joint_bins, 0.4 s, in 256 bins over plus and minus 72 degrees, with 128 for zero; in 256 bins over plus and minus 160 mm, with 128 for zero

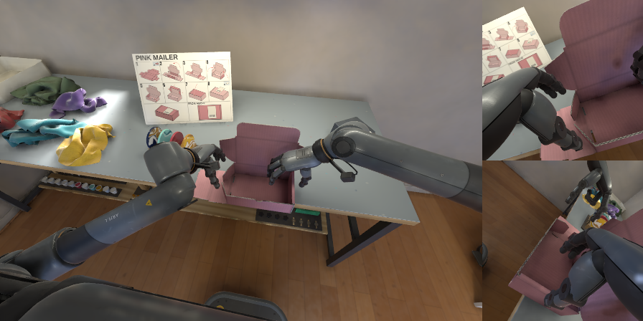R joints 55 65 -64 117 100 -50 -38, 483 -72 104, 0 5 -100, -1 100 5, 78, tips 17 2 124, 28 96 125, 6 97 124, -17 97 121. L joints 2 50 -30 141 15 -74 70, 468 145 132, 9 -29 -95, -99 -13 -5, 81, tips 17 2 124, 28 -92 125, 6 -98 125, -13 -40 67. Torso joints 638. Base. Head 10 50. Camera 126 12 608, 63 11 -77, 17 -98 0

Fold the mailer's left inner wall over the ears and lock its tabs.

137 111 122 124 116 130 146 146 128 135 128 128 123 128 128 125 128 128 121 128 110 161 154 118 187 182 71 146 128 121 128 127 134 128 128 140 128 128 128 128 127 128 128 128 128 128
